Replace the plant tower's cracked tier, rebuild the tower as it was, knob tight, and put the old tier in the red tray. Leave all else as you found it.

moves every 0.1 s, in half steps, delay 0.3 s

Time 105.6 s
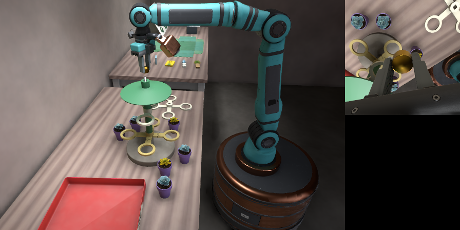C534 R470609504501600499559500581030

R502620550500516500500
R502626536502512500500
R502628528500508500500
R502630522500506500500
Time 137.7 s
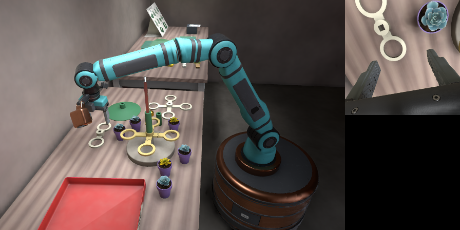C534 R418654471501600509598501480076

R598410527524462500500
R596410531522460502494
R594412533518460502500
R592410529516460504494
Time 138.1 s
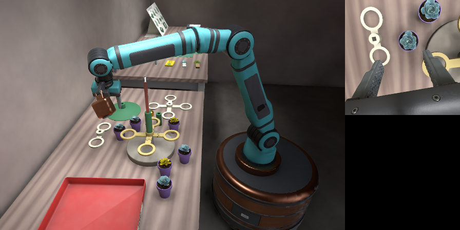C534 R435637475498597524600501503064

R588406521518462504500
R582400499522468506495
R572398474526476510500
R560400452530486512500
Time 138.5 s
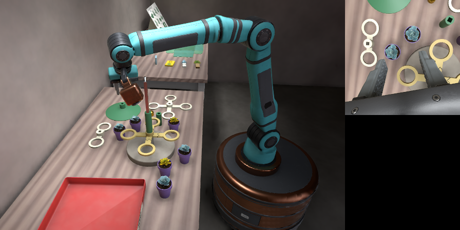C534 R451622480490594534596501528052

R550404438532494516500
R542426432532498516500
R536458434528500514500
R530506442524500512500
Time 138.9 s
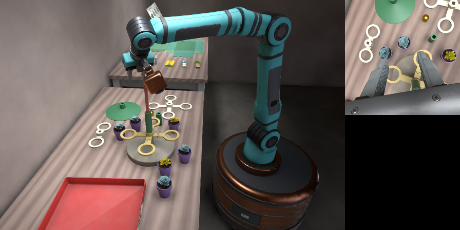C534 R464604477478587545590500543047

R524554454520500510500
R520594466516502508500
R514618476512502504500
R510626484506500502500
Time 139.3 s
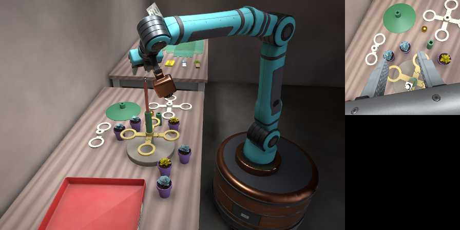C534 R470595466471575559590500544047

R506626492
R506608496500500502500
R504584500500500500500
R502554500
